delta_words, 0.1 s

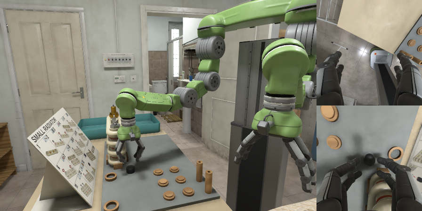R -128 382 723, 0 100 0, -94 0 -35, 38, tips 18 -27 147, 18 27 147, -18 27 147, -18 -27 147. L 268 248 404, 0 100 0, -64 0 77, 126, tips 18 74 147, 18 -74 147, -18 -74 147, -18 74 147. Base. Camera 458, 0 21 98, 100 2 0

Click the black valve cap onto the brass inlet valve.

R down 8 away 1 tipaway 0 open 1t500500501i500501500m500500500r500500500 L right 0 B500500500
